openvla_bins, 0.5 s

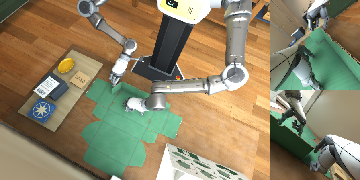R -111 -41 1075, -30 67 68, -37 57 -73, 19, tips 15 26 131, 17 75 133, 7 47 77, -11 43 69. L -12 108 1043, -12 49 87, 94 35 -7, 71, tips 9 10 132, 16 -108 135, 6 -47 80, -11 -44 71. Base. Camera 989, 9 -46 -88

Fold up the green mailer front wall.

165 138 116 153 126 139 60 129 118 123 126 143 121 128 127 132 128 128 130 128 128 128 128 128 128 126 128 128 128 128 128 128 128 128 128 128 128 128 128 128 128
